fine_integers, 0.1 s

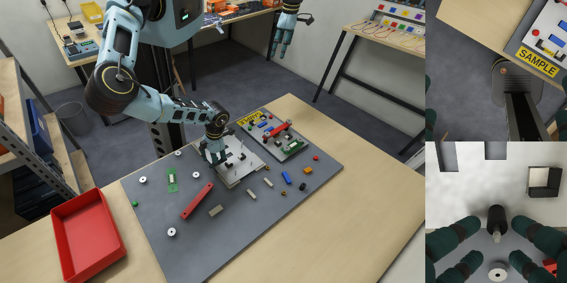R 337 -292 59, -3 -8 -100, 86 -50 1, 26, tips 19 -21 131, 19 21 131, -19 20 131, -19 -20 131. L 436 183 315, 0 0 -100, 0 -100 0, 112, tips 19 66 131, 19 -66 131, -19 -66 131, -19 66 131. Base. Camera 550 -733 716, -29 60 -75, 91 42 -1
33658,-29228,5903,26771,15378,-1025,2600,1856,-2101,13085,1857,2119,13087,-1857,1982,13080,-1857,-2029,13091,43588,18253,31542,-31412,-13,34,11170,1857,6612,13103,1857,-6615,13100,-1857,-6615,13100,-1857,6616,13100,0,0,0

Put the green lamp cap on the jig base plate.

32934,-30333,6311,26772,15376,-1031,2673,1857,-2137,13144,1857,2188,13157,-1857,2044,13076,-1857,-2098,13087,43603,18244,31538,-31414,-14,14,11170,1857,6612,13103,1857,-6616,13100,-1857,-6616,13100,-1857,6616,13100,-3,-3,0
